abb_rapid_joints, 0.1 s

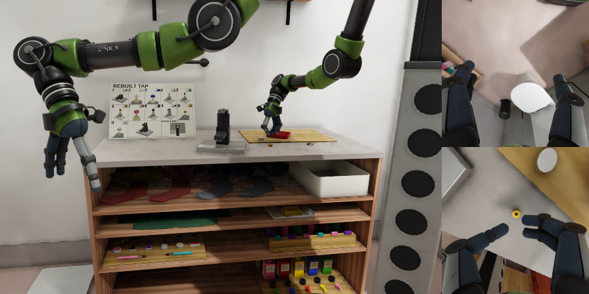R joints 28 11 71 38 -98 67, 480 -352 53, 0 2 -100, -9 -100 -2, 19, tips 0 -19 129, 12 18 131, -12 18 130. L joints 41 32 51 -27 -114 -45, 443 593 129, 0 0 -100, -100 0 0, 126, tips 0 75 145, 12 -74 147, -12 -74 147. Torso joints 782. Base. Camera -142 906 344, 56 -79 -24, -81 -58 1
T_ROB_R: MoveAbsJ [27.8,10.8,70.7,37.8,-97.8,67.1], vmax, fine, tool0;
T_ROB_R: g_MoveTo 19.5;
T_ROB_R: Set_thumb [0.0,-18.7,129.5];
T_ROB_R: Set_index [11.5,17.8,130.6];
T_ROB_R: Set_middle [-11.5,18.0,130.5];
T_ROB_L: MoveAbsJ [40.8,32.4,51.4,-27.2,-113.7,-45.2], vmax, fine, tool0;
T_ROB_L: g_MoveTo 126.1;
T_ROB_L: Set_thumb [0.0,75.2,145.4];
T_ROB_L: Set_index [11.5,-74.1,146.5];
T_ROB_L: Set_middle [-11.5,-74.1,146.5];
Set_torso [781.9];
Set_base [0.0,0.0,0.0];

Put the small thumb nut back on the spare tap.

T_ROB_R: MoveAbsJ [27.8,12.2,64.2,37.4,-93.5,63.8], vmax, fine, tool0;
T_ROB_R: g_MoveTo 19.9;
T_ROB_R: Set_thumb [0.0,-18.9,129.6];
T_ROB_R: Set_index [11.5,18.2,131.1];
T_ROB_R: Set_middle [-11.5,17.9,131.1];
Set_base [-0.1,0.1,0.0];
